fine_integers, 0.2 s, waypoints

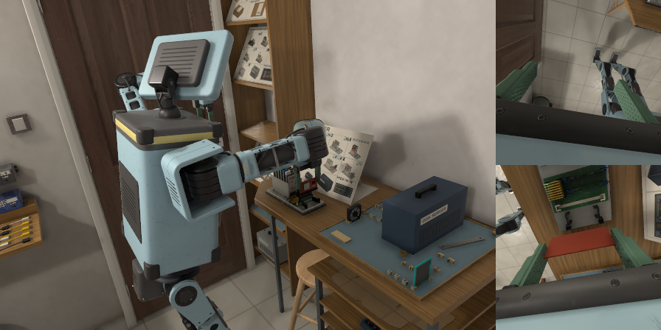R 521 -42 128, -1 0 -100, 100 0 -1, 89. L 312 410 348, 0 0 -100, 0 -100 0, 110. Base. Camera -308 -1102 791, 43 81 -39, 85 -51 -12
52110,-4157,12838,-22135,-22208,55,8881,31190,41018,34835,-31399,-11,-4,11000,0,0,0

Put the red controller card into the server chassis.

53079,-1263,12268,-22145,-22237,-29,7894,31185,41022,34821,-31413,-11,-4,11000,12,1,2
